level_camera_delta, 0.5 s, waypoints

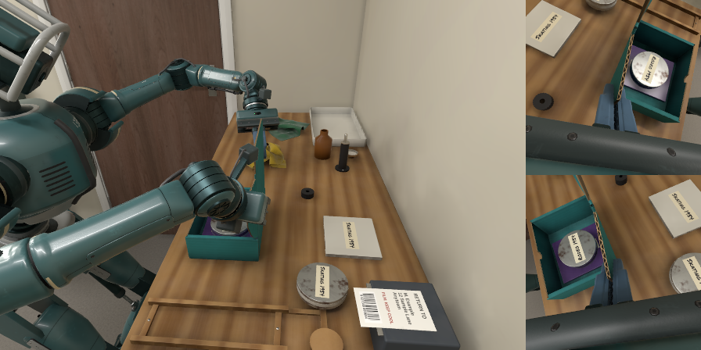R -34 385 506, 22 72 66, 95 -1 -31, 2. L -12 385 769, 10 71 -70, -99 1 -14, 2. Base. Camera 539, -1 50 86, 100 2 0

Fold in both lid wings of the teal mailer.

R486501508500542499501 L484501494499458499501 B500500500
